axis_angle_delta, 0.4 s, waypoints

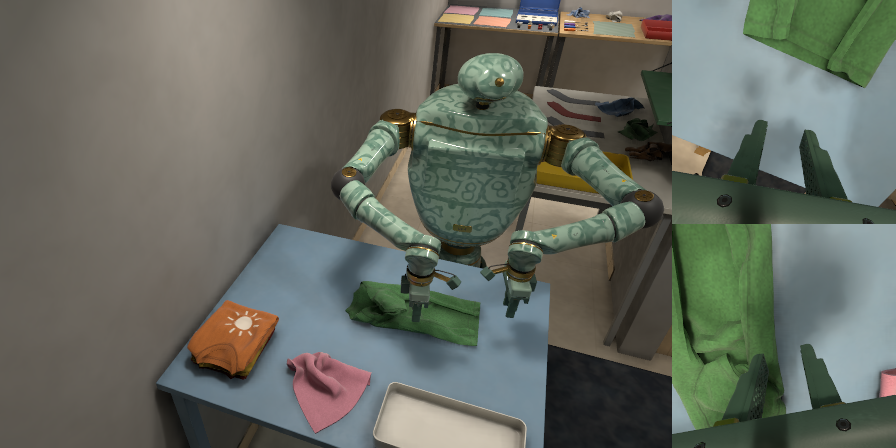R 548 -97 105, 0 0 -100, 99 13 0, 32. L 465 141 97, 0 -1 -100, -99 -14 0, 33. Base. Camera 1469 -56 1072, -77 -21 -60, -26 97 -2

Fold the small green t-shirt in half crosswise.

right position: -0.3 4.2 -0.2; rotation: 0.00 -0.01 1.00 25.9; gripper: 3.5
left position: -2.9 -2.1 0.0; rotation: 0.00 -0.01 1.00 23.1; gripper: 3.6
base: 0.0 0.0 0.0
